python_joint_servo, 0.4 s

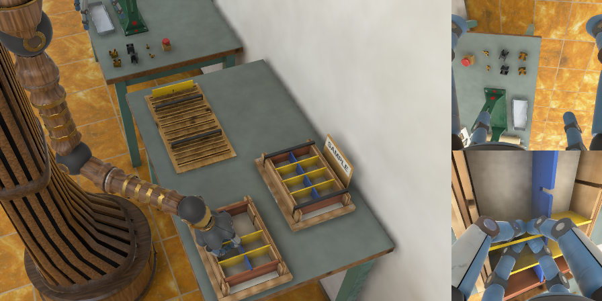R joints -16 -2 63 95 21 -78 -4, 491 -574 59, 41 1 -91, 66 -70 29, 7, tips 0 -13 178, 12 -1 178, -1 14 178, -13 1 178. L joints -51 -54 74 130 53 -98 51, 324 559 281, 8 -1 -100, -65 -76 -4, 195, tips 0 110 179, 110 0 179, 0 -110 179, -110 0 179. Torso joints 645. Base. Camera 183 -1350 1487, 23 61 -76, 94 -35 0
right.servo_j([-0.286, -0.040, 1.105, 1.663, 0.358, -1.366, -0.070])
right.gripper.move(0.007)
right.move_thumb(0.000, -0.013, 0.178)
right.move_index(0.012, -0.001, 0.178)
right.move_middle(-0.001, 0.014, 0.178)
right.move_ring(-0.013, 0.001, 0.178)
left.servo_j([-0.897, -0.935, 1.297, 2.264, 0.920, -1.705, 0.895])
left.gripper.move(0.195)
left.move_thumb(0.000, 0.110, 0.179)
left.move_index(0.110, 0.000, 0.179)
left.move_middle(0.000, -0.110, 0.179)
left.move_ring(-0.110, 0.000, 0.179)
torso.move(0.645)
base.move(0.000, 0.000, 0.000)

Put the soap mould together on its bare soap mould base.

right.servo_j([-0.286, -0.038, 1.105, 1.662, 0.356, -1.369, -0.070])
right.gripper.move(0.015)
right.move_thumb(0.000, -0.017, 0.177)
right.move_index(0.017, 0.000, 0.178)
right.move_middle(-0.001, 0.018, 0.177)
right.move_ring(-0.018, 0.001, 0.178)
left.servo_j([-0.898, -0.935, 1.298, 2.264, 0.921, -1.706, 0.896])
